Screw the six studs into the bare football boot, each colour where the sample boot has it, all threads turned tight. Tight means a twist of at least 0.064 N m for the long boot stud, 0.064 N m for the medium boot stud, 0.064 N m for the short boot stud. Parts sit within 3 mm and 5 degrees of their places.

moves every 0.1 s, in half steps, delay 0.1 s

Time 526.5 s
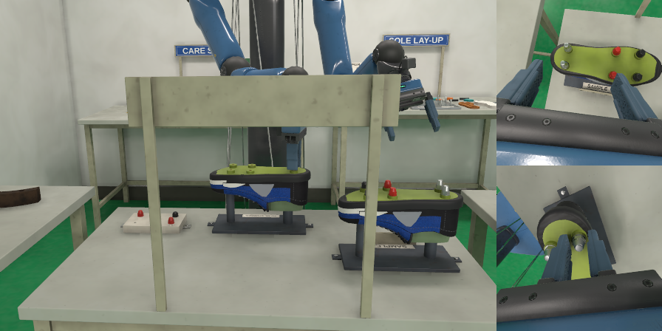C515 R529583568500600500479500402025e489523638 L597554533514577437402521505094e574539642

R500498500500394500500
R500498502500394500500
R500498502502394500500
R500498500502394500500
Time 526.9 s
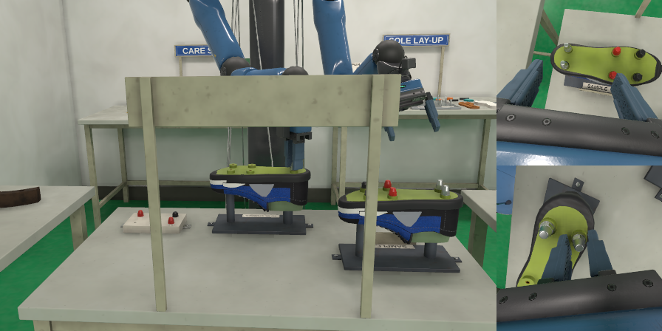C515 R529583568500600500556500417025e489523638 L597554533514577437402521505094e574539642

R500500500500394500500
R500500500500394500500
R500500500500394500500
R500498500500394500500
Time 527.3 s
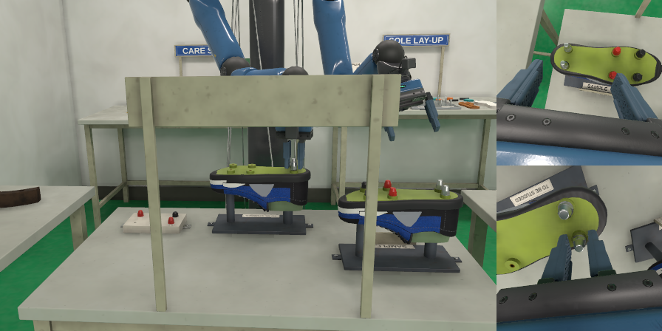C515 R529583568500600500599500483025e489523638 L597554533514577437402521505094e574539642

R500500502500394500500
R500500500500394500500
R500500500500394500500
R498498500500394500500
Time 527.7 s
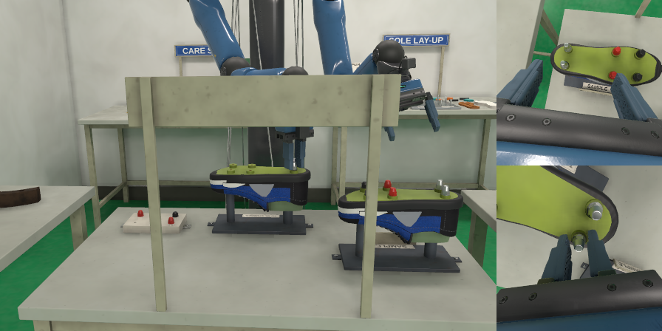C515 R529583568500600500580500560025e489523638 L597554533514577437402521505094e574539642

R498498500500394500500
R500500500500394500500
R500500502500396500500
R500500502500394500500
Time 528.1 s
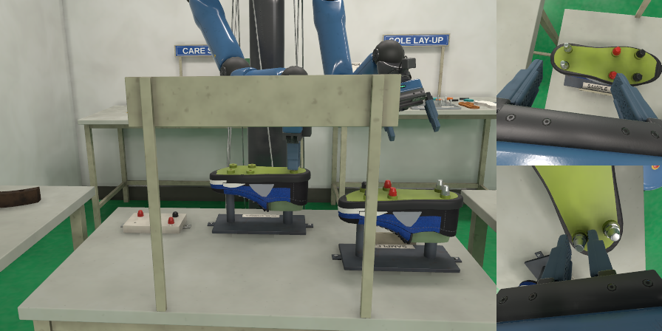C515 R529583568500600500512500599025e489523638 L597554533514577437402521505094e574539642

R500500500500394500500
R500498500500394500500
R500498500500394500500
R500500500500394500500
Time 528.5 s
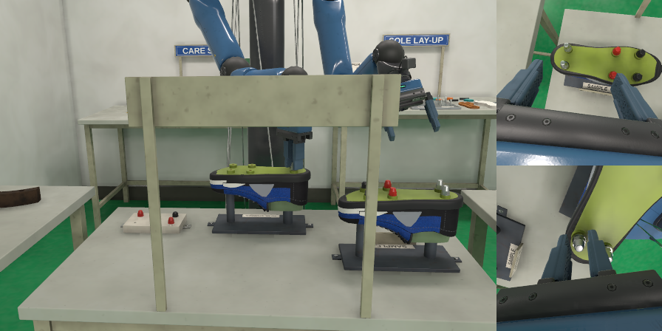C515 R529583568500600500437500578025e489523638 L597554533514577437402521505094e574539642

R500500500500418500500
R500498500500462500500
R500498500500490500500
hold
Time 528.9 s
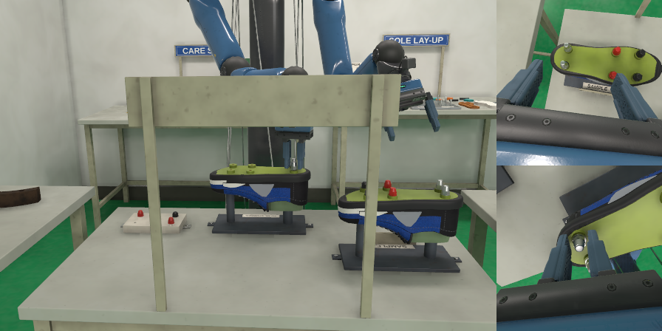C515 R529583568500600500405500531025e489523637 L597554533514577437402521505094e574539642

hold
R500500502500502500484
hold
hold
hold
